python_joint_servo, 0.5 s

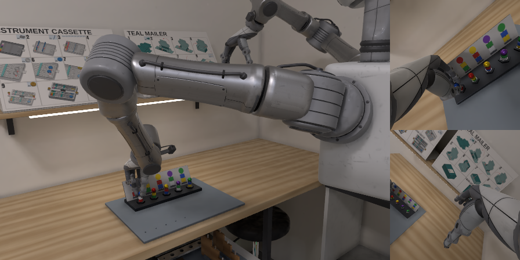R joints 102 65 -56 106 -95 97 -117, 545 -138 452, 0 0 -100, 100 0 0, 104, tips 9 -10 133, 25 112 135, 7 113 135, -11 113 131. L joints 93 63 -127 111 23 -30 102, 658 239 58, 0 0 -100, -97 25 0, 5, tips 17 -40 133, 26 -61 135, 6 -61 135, -11 -44 63. Torso joints 746. Base. Camera -158 824 497, 67 -70 -23, -73 -69 -2
right.servo_j([1.780, 1.135, -0.981, 1.849, -1.658, 1.686, -2.039])
right.gripper.move(0.104)
right.move_thumb(0.009, -0.010, 0.133)
right.move_index(0.025, 0.112, 0.135)
right.move_middle(0.007, 0.113, 0.135)
right.move_ring(-0.011, 0.113, 0.131)
left.servo_j([1.616, 1.104, -2.218, 1.938, 0.399, -0.519, 1.776])
left.gripper.move(0.005)
left.move_thumb(0.017, -0.040, 0.133)
left.move_index(0.026, -0.061, 0.135)
left.move_middle(0.006, -0.061, 0.135)
left.move_ring(-0.011, -0.044, 0.063)
torso.move(0.746)
base.move(0.000, 0.000, 0.000)

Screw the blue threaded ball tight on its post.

left.servo_j([1.624, 1.118, -2.244, 1.889, 0.365, -0.342, 1.652])
left.gripper.move(0.000)
left.move_thumb(0.018, -0.057, 0.126)
left.move_index(0.023, -0.051, 0.131)
left.move_middle(0.006, -0.052, 0.130)
left.move_ring(-0.011, -0.047, 0.060)
